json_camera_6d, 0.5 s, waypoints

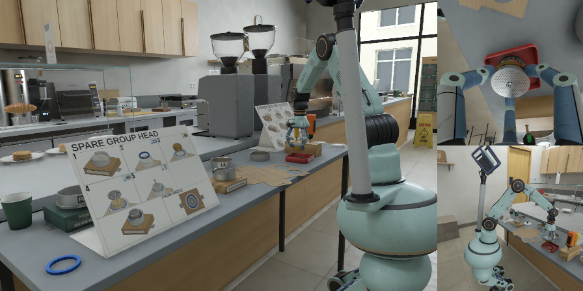R 403 -2 1589, 2 98 20, -18 -20 96, 52, tips 0 -34 146, 30 17 146, -30 17 146. Base. Camera 400, -3 -98 -19
{"arm": {"position": [0.403, -0.002, 1.589], "rotation": [-0.984, 0.060, -0.170, -0.179, -0.196, 0.964], "gripper": 0.052, "thumb": [0.000, -0.034, 0.146], "index": [0.030, 0.017, 0.146], "middle": [-0.030, 0.017, 0.146]}, "base": [0.000, 0.000, 0.000]}

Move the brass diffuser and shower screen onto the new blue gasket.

{"arm": {"position": [0.403, -0.004, 1.588], "rotation": [-0.984, 0.060, -0.170, -0.179, -0.197, 0.964], "gripper": 0.038, "thumb": [0.000, -0.020, 0.141], "index": [0.014, 0.006, 0.140], "middle": [-0.012, 0.007, 0.139]}, "base": [-0.002, 0.010, 0.000]}
